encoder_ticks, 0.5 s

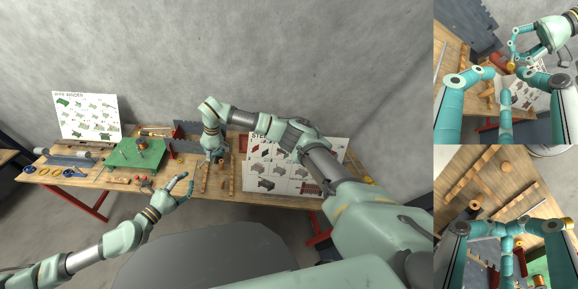R joints 74 19 -76 86 -145 118 110, 531 -62 1003, -1 2 -100, -9 100 2, 1, tips 0 -5 131, 7 2 131, -11 8 131. L joints 22 48 -71 126 120 36 77, 433 56 1008, 75 -66 -8, 3 -8 100, 35, tips 0 25 146, 22 -13 146, -22 -13 147. Torso joints 486. Base. Camera 108 -12 1523, 68 -12 -72, -16 -99 0
2885,2261,1178,3031,398,3391,3301,1,0,-5,131,7,2,131,-11,8,131,2303,2593,1238,3485,3410,2452,2927,35,0,25,146,22,-13,146,-22,-13,147,486,0,0,2048

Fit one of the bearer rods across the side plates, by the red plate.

2886,2260,1178,3028,398,3391,3300,16,1,14,113,-15,-9,105,11,-15,105,2304,2593,1238,3484,3411,2452,2928,35,0,26,146,22,-13,147,-22,-13,147,486,0,0,2048
